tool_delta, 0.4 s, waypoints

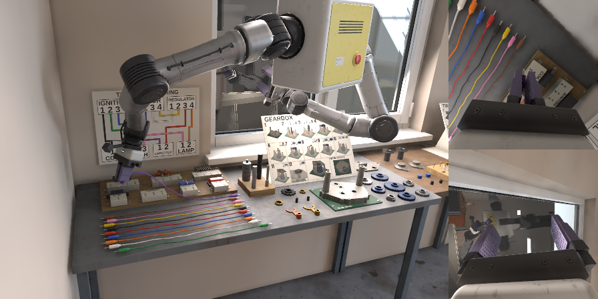R 165 226 1446, -75 -48 46, 10 -76 -64, 94. L -334 520 1106, -27 92 -28, -72 0 70, 9. Base. Camera 1411, 1 35 94, 100 -3 0

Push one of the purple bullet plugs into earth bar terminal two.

R500500500500502500500 L484488487509467463491 B500500500
